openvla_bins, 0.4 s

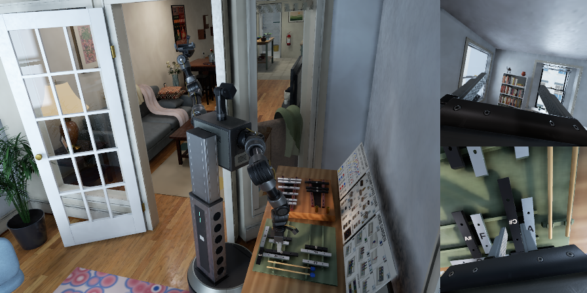R 317 540 1668, 8 91 40, -24 41 -88, 28. L -251 -706 2164, -4 9 -100, -100 8 5, 110. Base. Camera 1241, -6 -91 -40

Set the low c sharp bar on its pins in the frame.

128 136 132 129 129 131 65 128 128 128 128 128 128 255 128 128 128
